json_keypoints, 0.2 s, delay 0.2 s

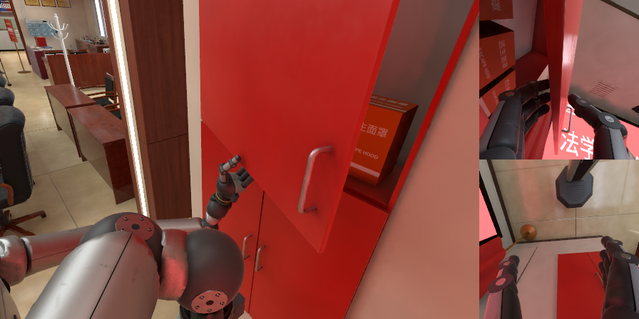R 336 -254 1425, 1 0 -100, 1 100 0, 126, tips 0 -75 145, 23 74 147, 0 74 147, -23 74 147. L 691 48 1525, 8 -37 92, -94 27 19, 25, tips 0 23 145, 23 -21 146, 0 -20 146, -23 -22 146. Camera 230 -396 1879, 62 62 -48, 73 -68 6
{"right": {"points": [335.0, -254.7, 1544.7, 335.7, -327.5, 1424.6, 336.5, -181.5, 1424.9], "thumb": [0.0, -75.3, 145.1], "index": [23.0, 73.6, 146.7], "middle": [0.0, 73.6, 146.7], "ring": [-23.0, 73.6, 146.7]}, "left": {"points": [680.9, 92.2, 1414.5, 669.5, 53.7, 1529.8, 712.4, 41.5, 1521.0], "thumb": [0.0, 23.4, 144.6], "index": [23.0, -21.0, 146.3], "middle": [0.0, -19.8, 146.5], "ring": [-23.0, -22.2, 146.2]}}

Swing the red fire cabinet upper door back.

{"right": {"points": [335.5, -255.0, 1544.6, 336.2, -327.7, 1424.4, 337.1, -181.6, 1424.8]}, "left": {"points": [653.5, 106.6, 1415.0, 641.6, 68.0, 1529.5, 676.0, 54.7, 1522.5], "thumb": [0.0, 17.2, 145.1], "index": [23.0, -18.7, 146.6], "middle": [0.0, -18.1, 146.3], "ring": [-23.0, -21.7, 146.2]}}
